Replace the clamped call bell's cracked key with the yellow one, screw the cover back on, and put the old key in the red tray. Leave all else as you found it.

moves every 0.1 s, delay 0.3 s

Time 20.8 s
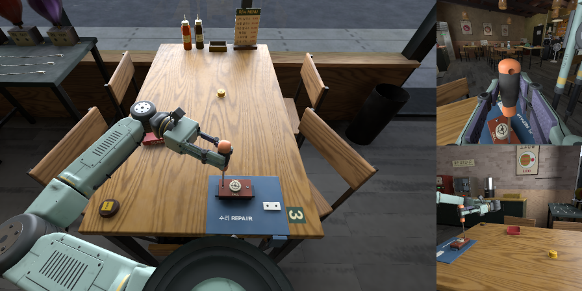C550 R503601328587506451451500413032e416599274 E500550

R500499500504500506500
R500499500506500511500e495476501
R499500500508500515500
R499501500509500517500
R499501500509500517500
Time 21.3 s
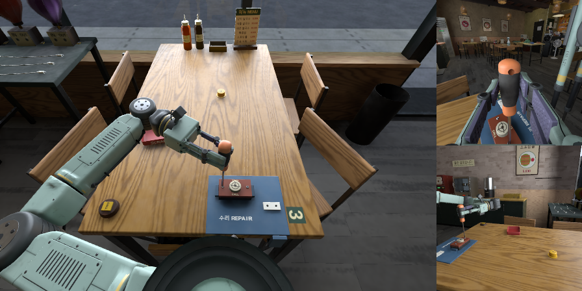C550 R503600328586515451451500413033e415594274 E500550

R499501500509500518500
R499501500509500519500e499462500
R499501500508499519500
R499501499508499519500
R499501499508500518500
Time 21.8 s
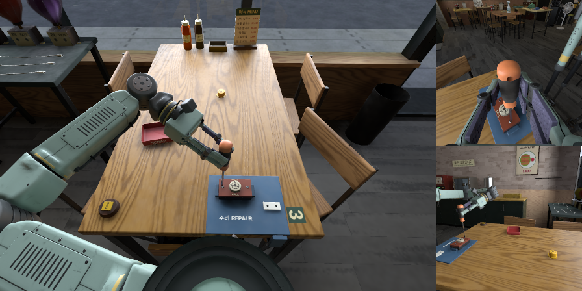C550 R503600328578544457451502413032e414581274 E500550

R499501499508500518500
R500501499508500518500e507461500
R500502499508500518500
R499502499509500518500
R499503500509500518500
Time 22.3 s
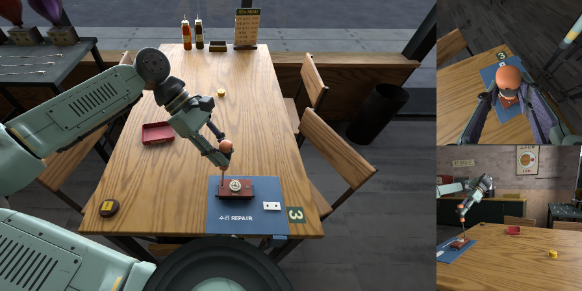C550 R503599328560573468451501413031e415563274 E500550

R500503500509500518500e508480505
R500504500509500518500e506494511
R500504500510500517500e504501513
R500504500510500517500e505502516
R501505500510500517500e507499517
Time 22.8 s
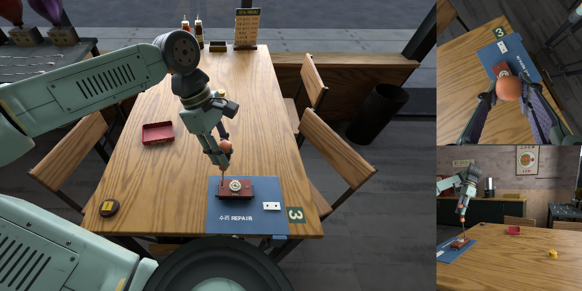C549 R504599327533592481451500413031e419547274 E500550

R500505500509500515500e508496515
R500505501507500512500e507493511
R500505501505500508490
R500505500503500505500
hold
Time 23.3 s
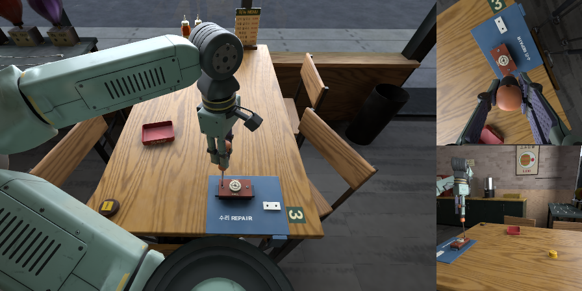C550 R504599327506600497451500413032e423545282 E500550

R499505501
hold
hold
hold
hold
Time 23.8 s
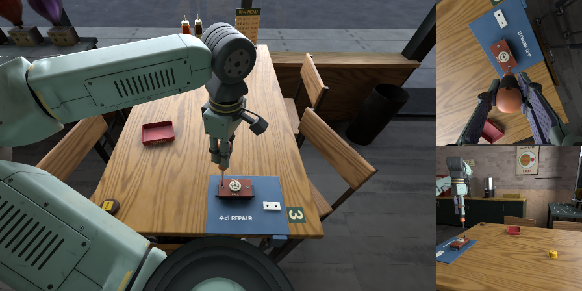C550 R504599327501600499451500413031e425543284 E500550

R500504500501478501500e499505503
R501503500501456501500e500505504
R501502500500448501500e501501503
R500502500500447500500e500503502
R499502500499447500500e500504503
R499501501499446500500e501498501
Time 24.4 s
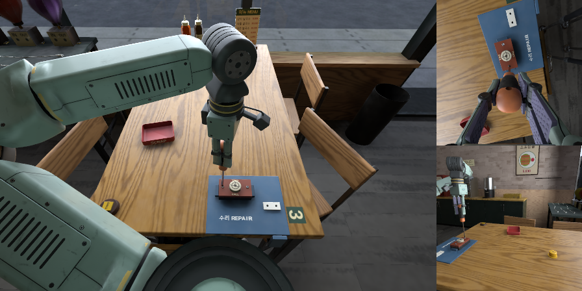C550 R505599327501600500481500402031e425544285 E500550

R499501500499448500500e502500502
R499501500499447500500e501498500
R499501500498447500500e501498500
R499501500498446500500e500500501
R500501499499447500500e500499500
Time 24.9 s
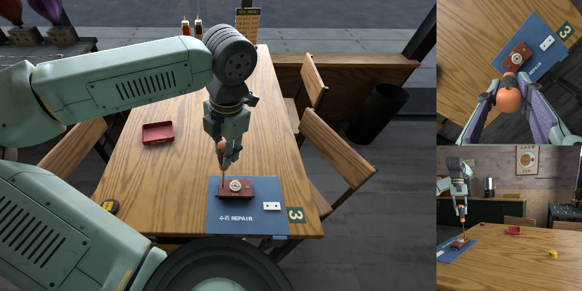C550 R504599327500600501572501431031e424545285 E500550

R500501499499447499500e499502501
R499500499499447499500e499500499
R500500499499447499500e499501499
R500500499499447498500e498508501
R500500499499446498500e499504500
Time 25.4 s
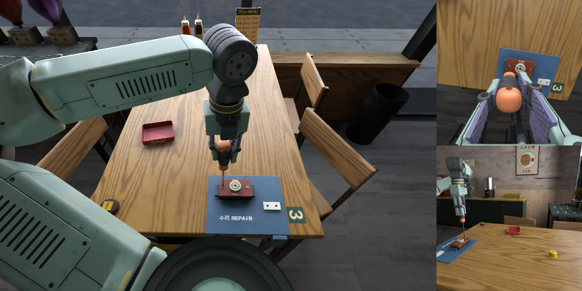C550 R504599328499600501595500532031e425543284 E500550

R500500499500448498500e498502498
R501499499500451499500
R501497500500470499500e501491494
R501494500500493499500
R500495501500522499500
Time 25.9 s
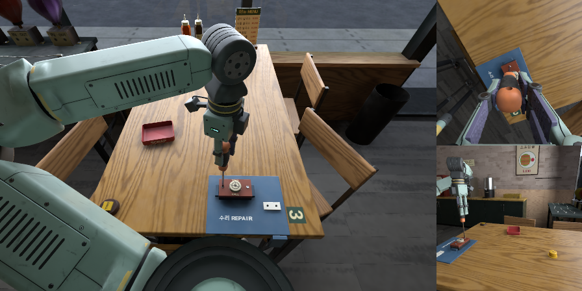C550 R503599327499600500525500597031e425542283 E500550

R500498501500546500500
R501500501500556500500e497523513
R501500501500557500500
R501500501500558500500e500514510
R501500501500559500500e500510507
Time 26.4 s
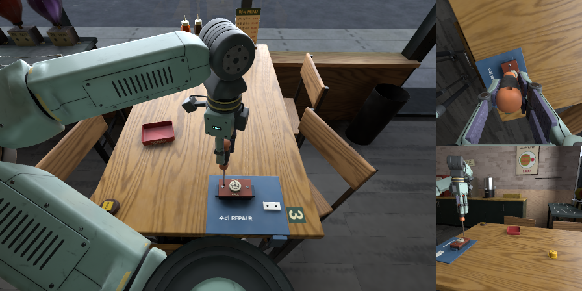C550 R503597327500600500542500591031e424546285 E500550

R501500500501559500500e501502502
R501500500501559500500e501498500
R501500499500557500500e501499501
R502500499500559500500e501499501
R501500499500558500500e501500501
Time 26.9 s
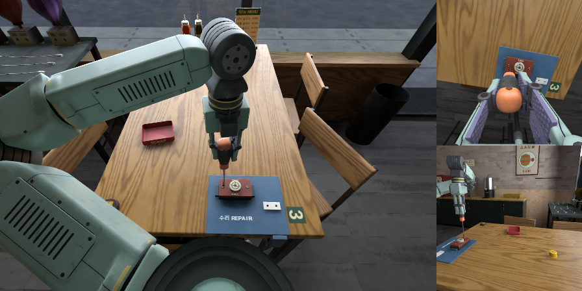C550 R504597327500600500600500505031e424553289 E500550

R500500499500558500500e501503502
R500500499500559500500e500499499
R500500499500558500500e500495497
R500499499500558500500e500502501
R500500499500559500500e500502501
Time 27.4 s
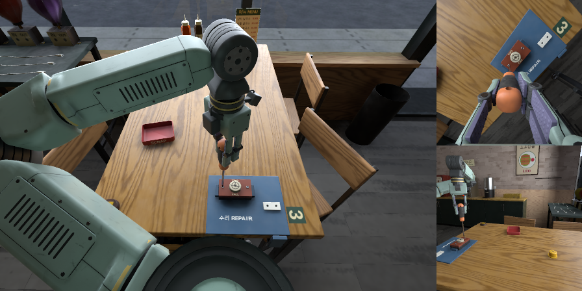C550 R504597327500600500551500414031e424554290 E500550

R500500499500558500500e500499499
R499500499500559500500e499501499
R499500499500557500500e499499498
R499500500500557500500e499500499
R499503500500559500500e499499498
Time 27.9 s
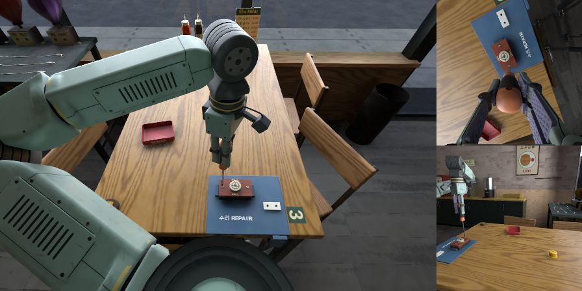C550 R504597326500600500437500422031e423553290 E500550

R499506500500550500500e499504500
R500504500500509500500e499495496
R501502500500467500500
R501502500500445500500e502480490
R501502500500441500500
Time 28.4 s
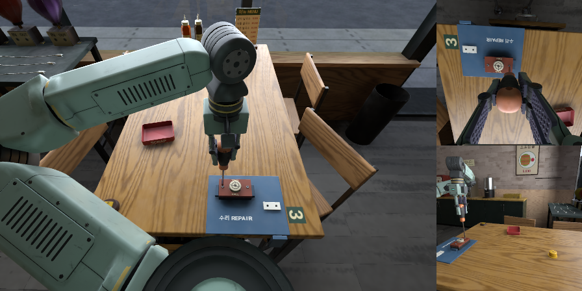C550 R504598326500600500400500504031e423554289 E500550

R501502500500441500500e503483492
R501502500500440500500e502495499
R501502501499441500500e500504504
R500502501499441500500e501502503
R500502500499440500500e500500501
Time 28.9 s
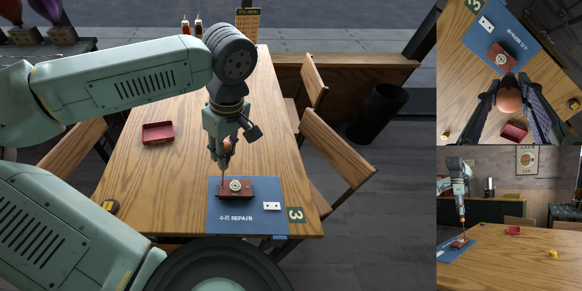C550 R504598327500600501441501419031e424544284 E500550

R499502500499440500500e498503501
R499502500499440500500e499503502
R499502501499440500500e500498499
R499502500499442500500e500499499
R499502500500441500500e499499498
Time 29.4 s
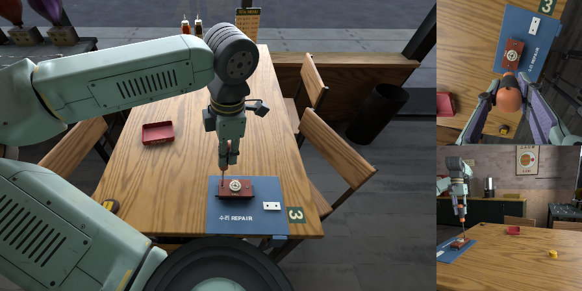C550 R505599327500600501534501406031e425544285 E500550

R499502500500440499500e499500498
R499502500499440499500e498504500
R499502500499440499500e499504501
R499502499500440499500e500502499
R500502499500441499500e498503499
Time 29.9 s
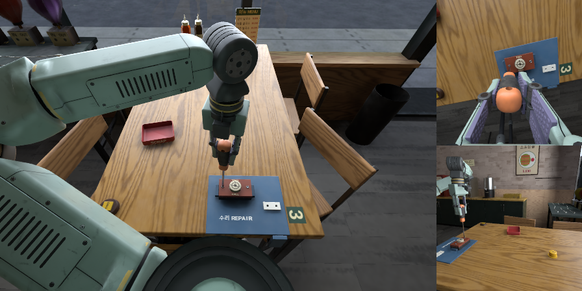C550 R504599328500600501599500487031e425543285 E500550

R500502499500442499500e500500498
R500502499500441499500e501497497
R500502499500445499500
R500502500500465499500
R500502500500486500500e500497497
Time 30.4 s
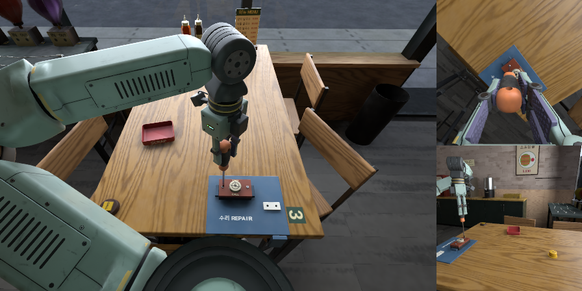C550 R503599327499600500556500583031e425543284 E500550

hold
hold
R500498500
R499495500500504499500
R499495500500524499500
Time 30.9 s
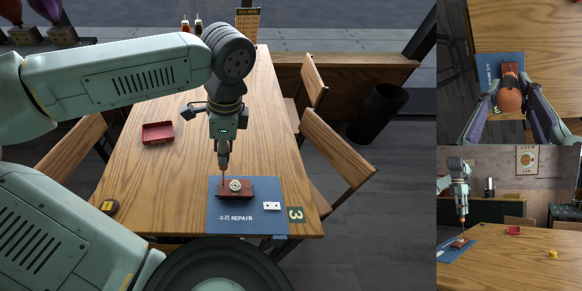C550 R503598327499600500507500600031e425540282 E500550

R500498501500546500500
R500500502500556500500
R500500501500558500500
R501500501500558500500e499517511
R501500501500557501500e501501504
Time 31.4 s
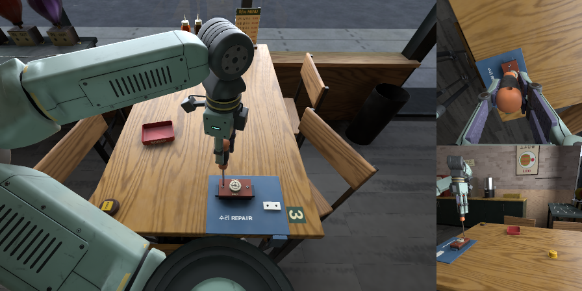C550 R503597327500600500551500586031e423548286 E500550

R501500501500559500500e501502503
R501500500500558500500e500501501
R501500500501559500500e500500500
R502500499500558500500e500500501
R502500499500559500500e501497500
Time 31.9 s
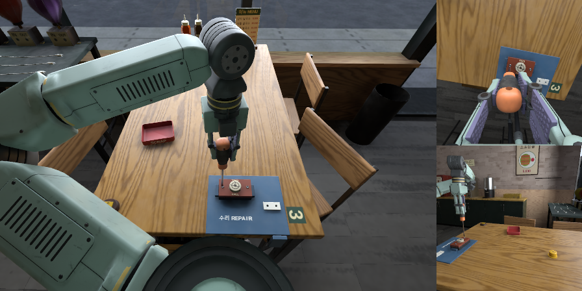C550 R503597328500600500600500494031e423553289 E500550

R501500500500558500500e500501501
R500500499500557500500e500503501
R501500499500559500500e500498499
R501499499500559500500e500496498
R500499499500558500500e500502501
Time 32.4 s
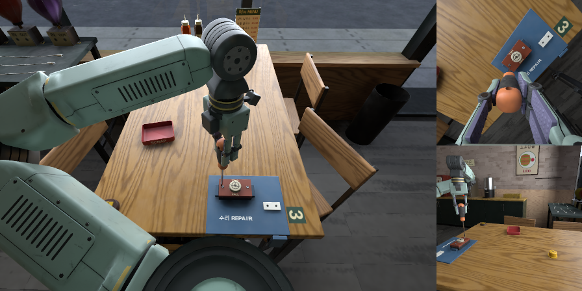C550 R504597327500600500551500414031e424553289 E500550

R500500499500558500500e499502500
R500500499500558500500e500500500
R499500499500558500500e499501499
R499501499500558500500e500498498
R499503499500558500500e499500498
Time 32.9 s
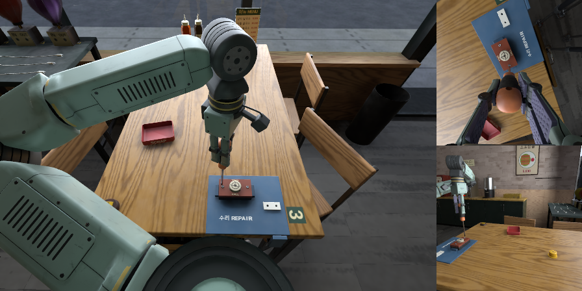C550 R504597327500600500447500415031e424553289 E500550

R499505499500550500500e499500498
R500505500500511500500e500490494
R500502500500467500500e502484492
R501502501500445501500
R501502501500442501500e504478491
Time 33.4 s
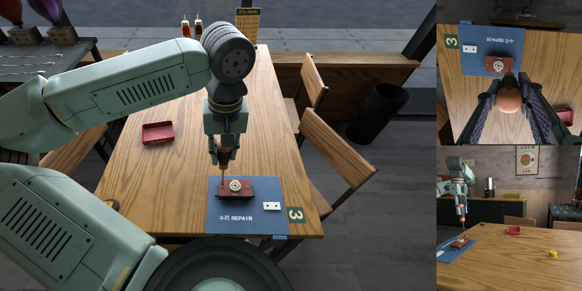C550 R504598326500600500400500503031e423553289 E500550

R500502501500440501500e503487495
R500502501500440500500e501499500
R499502502500440500500e500502501
R499502502500440501500e501499501
R499502501500440501500e500501501
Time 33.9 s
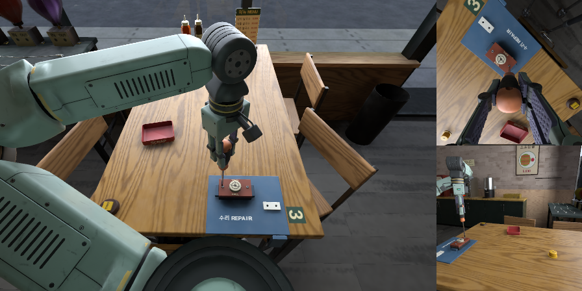C550 R504598327500600500432500426031e424544285 E500550

R499502501500440501500e500502502
R499502501500439501500e500499500
R499502501500440500500e500500500
R498502500500439500500e500498498
R498502500500441500500e501496497
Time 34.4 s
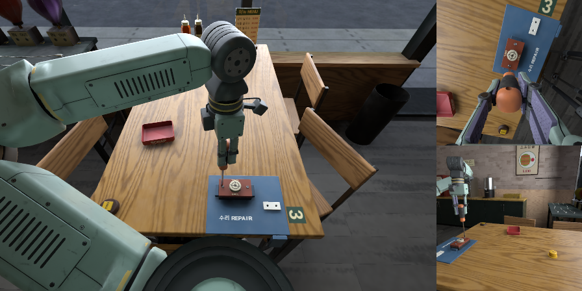C550 R504598327501600500535500406031e424545285 E500550

R498502500500441500500e500501499
R499502500500441501500e499502501
R499502500500441500500e500499499
R499502499500440500500e499501499
R499502499500440500500e498505500
